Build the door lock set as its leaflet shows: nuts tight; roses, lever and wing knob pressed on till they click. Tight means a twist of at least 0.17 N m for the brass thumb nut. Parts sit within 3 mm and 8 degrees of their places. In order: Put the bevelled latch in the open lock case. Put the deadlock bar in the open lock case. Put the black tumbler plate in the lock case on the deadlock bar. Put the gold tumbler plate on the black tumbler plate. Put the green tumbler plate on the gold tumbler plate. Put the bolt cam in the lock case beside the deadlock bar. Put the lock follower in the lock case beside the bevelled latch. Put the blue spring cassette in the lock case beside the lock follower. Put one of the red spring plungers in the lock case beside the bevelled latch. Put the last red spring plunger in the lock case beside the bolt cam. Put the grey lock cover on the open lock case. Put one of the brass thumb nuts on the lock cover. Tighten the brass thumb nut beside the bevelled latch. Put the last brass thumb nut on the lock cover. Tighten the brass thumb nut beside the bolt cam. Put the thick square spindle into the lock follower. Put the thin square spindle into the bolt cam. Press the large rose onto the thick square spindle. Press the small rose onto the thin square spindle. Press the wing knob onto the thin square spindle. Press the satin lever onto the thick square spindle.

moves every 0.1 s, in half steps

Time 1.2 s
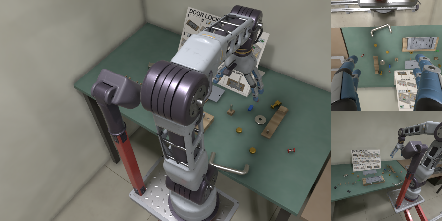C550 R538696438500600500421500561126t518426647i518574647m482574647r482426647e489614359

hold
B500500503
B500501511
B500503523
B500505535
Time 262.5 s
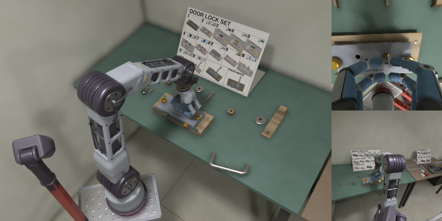C550 R492766471502600499578498438016t519484630i518515630m482512629r482488630e434663408

Rt500499500m500505501r500495501
Rm500503501
hold
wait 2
R498474504
R494448515
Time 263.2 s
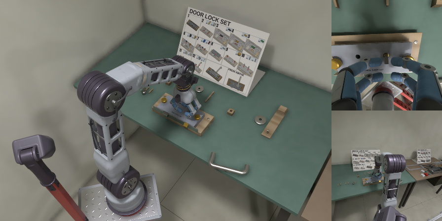C550 R492764471502600498578498438017t519483630i518516630m482516630r482484630e433663407

R481446548
R467462586
R455482611501500503500
R452494619
R451500621
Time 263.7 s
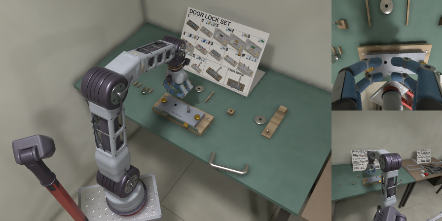C550 R485756489501600499578498438016t519483630i518516630m482516630r482484630e435665416

R451500621502498501500
R451500621
R452504619
R458520606
R467540586501500503500
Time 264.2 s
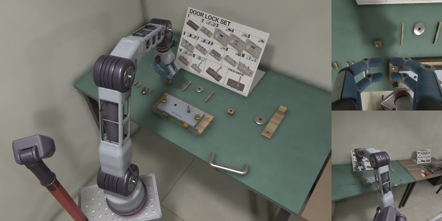C550 R472757522501600499579499439016t519483630i518516630m482516630r482484630e439671437

R479552552
R490554522
R498534504
hold
hold
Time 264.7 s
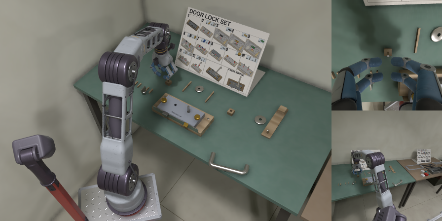C550 R469767529500600499579500439016t519483630i518516630m482516630r482484630e440675444

hold
R502520496
R503540493
R503550493
R502542496503500499500
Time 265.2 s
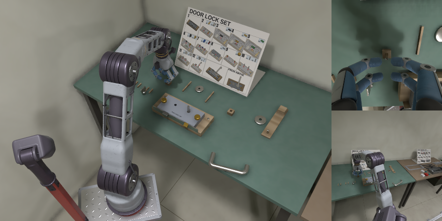C550 R469773528500600499579500439016t519483630i518516630m482516630r482484630e440676445

R498526499
R500510500
R500502500
hold
Rt500502500i500499500m500499500r500501500
Rt500506500i500495500m500495500r500504500
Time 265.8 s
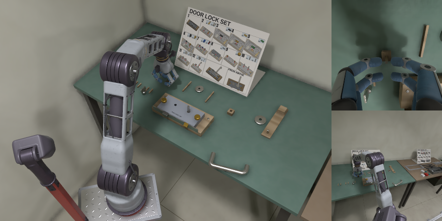C550 R469777528500600500579500439016t519484630i518516630m482516630r482484630e441676446

hold
Ri500495500m500495500r500505500
Rt500503500i500495500m500495500r500505500
Ri500495500m500495500r500505500
Rt500503500i500498500m500495500r500505500
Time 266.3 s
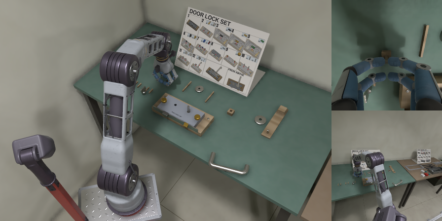C550 R469777528500600501579500439003t519490631i518509631m482509630r482491630e441676446

Rt500498500i500501500m500495500r500505500
Rt500501499i500496498m500498499r500502499
R500500500t500504497i500491495m500494495r500506495
Rt500508495i500487492m500490492r500510492
Rm500490493
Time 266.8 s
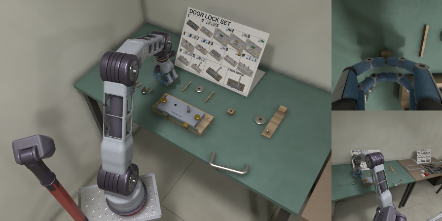C550 R469777528500600500579500439001t519490630i518508630m482506629r482494629e441676446

Rt500508496m500489494r500510494
Ri500488494
hold
Ri500488493
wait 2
R500480500
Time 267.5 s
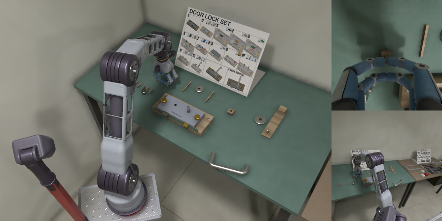C550 R469777528500600500579500439001t519491630i518508631m482505630r482494629e441676446

R500458500
R500436500
R501424498
R504408482
R509404460
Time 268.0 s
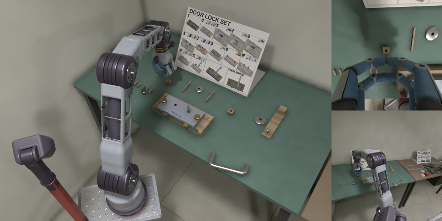C550 R470760527500600501579500439001t519491630i518508631m482505630r482494629e439673440

R515432421
R522470390
R525494373
R524500371
R523502374
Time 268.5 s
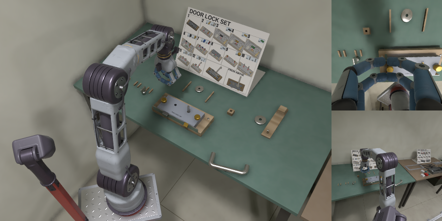C550 R475751500500600501579500439001t519491630i518508631m482505630r482494629e434665417

R522504385
R517520418
R510534452
R504528482
R501510494
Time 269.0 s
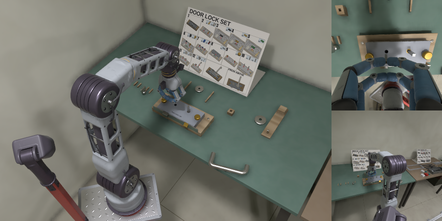C550 R478756482500600501579500439001t519491630i518508631m482505630r482494629e429663406

hold
hold
R500510500498500499500
R500520500497498497500
R498526499
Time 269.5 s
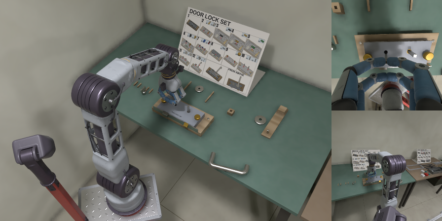C550 R478759481502600499579498439001t519491630i518508631m482505630r482494629e430663406

R500528500
R500528500
R500526500
R500516500
R500506500
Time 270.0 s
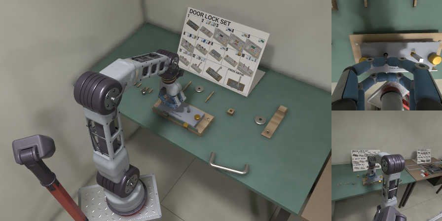C550 R478765481502600499580498439001t519491630i518508631m482505630r482494629e431663408

hold
hold
R500502500502502501500
R500504500
R500506500
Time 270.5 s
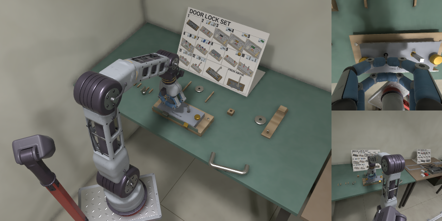C550 R478765481502600500579499439001t519491630i518508631m482505630r482494629e431663408

R500508500
R500506500
hold
hold
R500508500
R500514500
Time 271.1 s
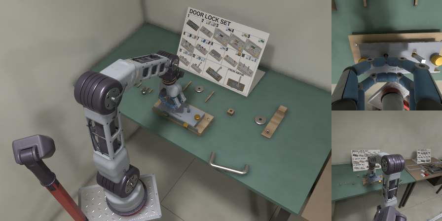C550 R478766481502600500579499439001t519491630i518508631m482505630r482494629e431663409

R500516500
R500512500
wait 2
R500500500
hold
Rt500506496i500490494m500492495r500508495
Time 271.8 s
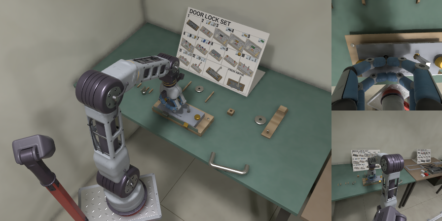C550 R478769481502600500579499439001t519491630i518508631m482505630r482494629e432663410

Rt500502499i500497499m500497499r500503499
Rt500499500i500500501m500501500r500499500
Ri500501500
Rt500499500
Ri500501499m500501499r500499499
Rt500497500i500503500m500503500r500497500
Rt500494499i500507499m500507500r500494500
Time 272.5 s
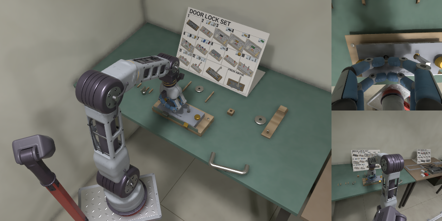C550 R478769481502600500579499439006t519488631i518510631m482508630r482491629e432663410

Rt500495500i500506500m500507501r500494501
Rt500498500i500503500
hold
hold
R502474501t500498500i500502500m500504500r500496500
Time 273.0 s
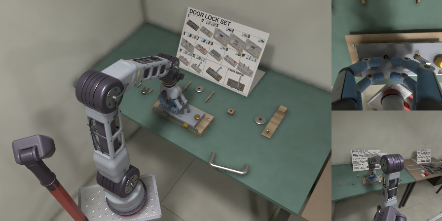C550 R478769481502600500579499439015t519484630i518515631m482514630r482486630e432663410

R507448499500502500500t500494500i500506500m500507500r500493500
R537434495500518500500t500491501i500509500m500510500r500490500
R571442488499534502500t500490500i500511500m500511500r500489500
R601464483499548502500t500489500i500512500m500512500r500488500
R617486482500556500500
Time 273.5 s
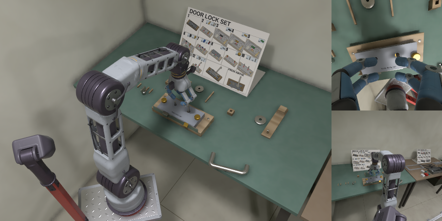C550 R491756479501600500565500424038t519472631i518527631m482527631r482473630e434664409

R624500481500560500500
R625500479501560498500
R624502481501560498500
R624502481498560499500
R624502481498560499500
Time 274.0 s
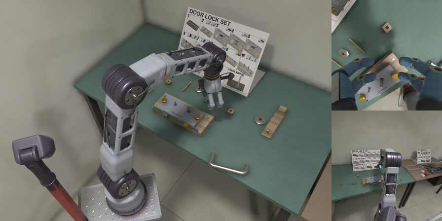C550 R523756474500600500516500401048t519468631i518532631m482532631r482468630e451668418

R624500481501560498500
R624500481501560498500
R627500479500558500500
R625502479498558499500
R620506481498558499500
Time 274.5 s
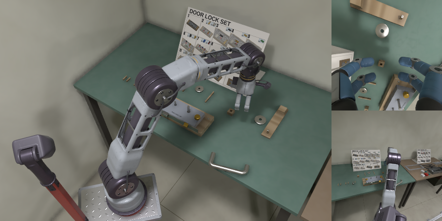C550 R556756468499600500464500407048t519468631i518532631m482532631r482468630e473678424

R600526485501548498500
R577548488501536498500
R543562493501520498500
R516566498
R500562500
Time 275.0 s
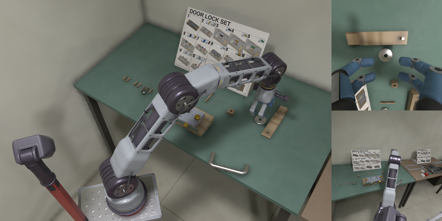C550 R572768465500600500440500420048t519468631i518532631m482532631r482468630e487689426

R498554499
R500532500
R500512500
hold
hold
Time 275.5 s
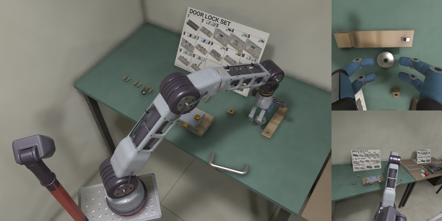C550 R572775465500600500440500420048t519468631i518532631m482532631r482468630e488690427

R502520501
R503540503
R503550503
R502542501
R502526501500502500500
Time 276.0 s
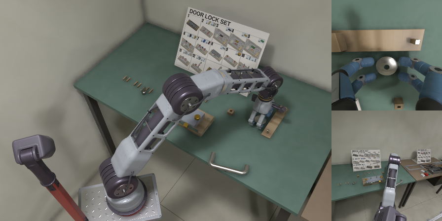C550 R573784466500600500440500420048t519468631i518532631m482532631r482468630e491692428

R500510500
hold
hold
Rt499503500i500497500m500496500r500504500
Rt499507500i500493500m500493500r500507500
Rt500510500i500490500m500490500r500510500
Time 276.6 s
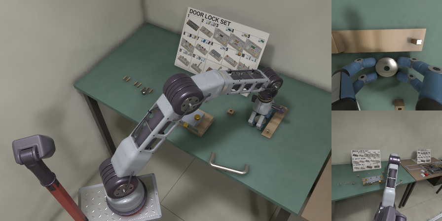C550 R573785466500600500439500421039t518472631i518528631m482528631r482472630e491692428

Rt500511500i500489500m500489500r500511500
Rt500500499i500499499m500499499r500501499
Rt500503497i500494496m500494496r500504497
Rt500507495i500488493m500488493r500510494
hold
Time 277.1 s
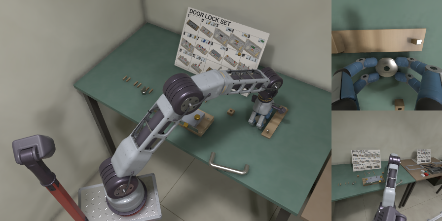C550 R573785466500600500439500421035t518474631i518525630m482525630r482476630e491692428

Rt500506497i500491496m500491496r500509496
hold
Ri500490496m500490496
Rt500507497
Rr500510496
Ri500489496m500489496
Ri500489495
Rm500489495
Rt500508497i500488495r500511496
R500486500m500488495
R500458500t500508496r500512495
R500424500
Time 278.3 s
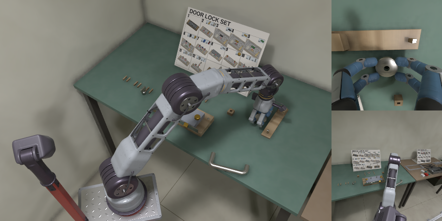C550 R573779466500600500439500421035t519474631i518525630m482525630r482476630e490691428

R502394501t500509496i500487495m500487495
R484388502500498500500i500487494m500487494
R452400505500494500500i500486494r500512495
R417430509500492500500
R390466511499490502500
